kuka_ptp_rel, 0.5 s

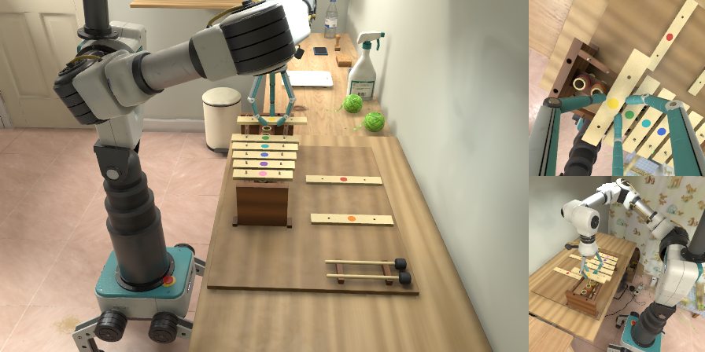R joints 121 21 -101 106 -70 83 -8, 426 44 172, 1 0 -100, 0 -100 0, 35, tips 0 -28 199, 18 13 198, -18 13 198. Torso joints 250. Base. Camera 433 -977 699, -2 82 -57, 100 3 0

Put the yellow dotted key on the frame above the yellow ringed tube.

PTP_REL {A1 -0.21, A2 0.54, A3 -0.04, A4 1.58, A5 -0.45, A6 -0.38, A7 1.03}
GRIP(20.0)
SET_index({index_x -0.8, index_y 0.6, index_z -0.8})
SET_middle({middle_x 0.9, middle_y 0.0, middle_z -0.9})
